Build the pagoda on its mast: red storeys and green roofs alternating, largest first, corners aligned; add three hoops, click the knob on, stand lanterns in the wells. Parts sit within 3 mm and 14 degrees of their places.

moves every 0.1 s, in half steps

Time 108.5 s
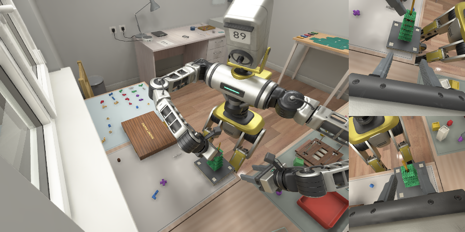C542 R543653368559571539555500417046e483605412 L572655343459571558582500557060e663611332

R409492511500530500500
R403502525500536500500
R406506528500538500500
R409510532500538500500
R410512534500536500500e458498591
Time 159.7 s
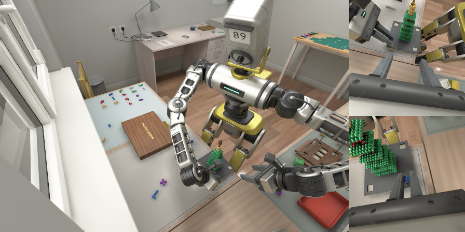C542 R547681354558571540557500418014e504623400 L572655343460571558582500557060e663611332

R502520499
R500512500
hold
hold
hold
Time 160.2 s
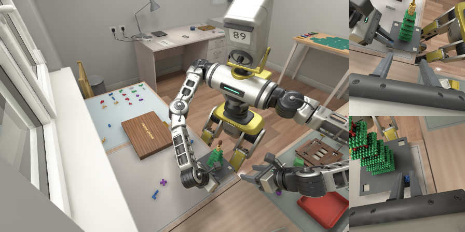C542 R547685354558571540557500418014e505625400 L572655343460571558582500557060e663611332

R500500500500500500512
hold
hold
hold
R500486500
R500460500
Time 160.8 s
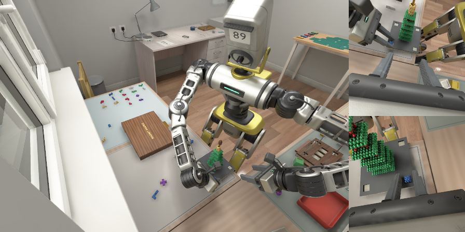C542 R547683354558571541557500418026e504625400 L572655343460571558582500557060e663611332

R482452514
R450466541500498500500
R431480565
R433486579501498497500e409478570
R442488586502496499500
